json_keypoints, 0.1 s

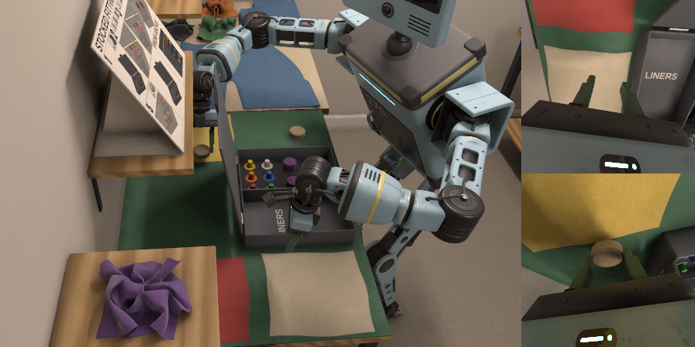R 619 -233 52, 16 42 -89, -94 35 -1, 52. L 582 272 141, 16 -8 -98, -51 -86 -1, 46. Base. Camera 1052 994 1126, -35 -66 -67, -90 44 3
{"right": {"points": [599.8, -283.6, 159.4, 653.2, -245.3, 52.7, 585.3, -220.3, 52.2]}, "left": {"points": [563.6, 282.0, 258.7, 565.8, 243.9, 140.3, 599.1, 300.7, 140.9]}, "base": [0.0, 0.0, 0.000]}

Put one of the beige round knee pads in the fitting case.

{"right": {"points": [579.1, -309.5, 167.8, 629.5, -270.1, 61.0, 567.1, -247.2, 60.6]}, "left": {"points": [563.5, 281.8, 258.9, 565.9, 243.9, 140.4, 598.9, 300.3, 141.1]}}
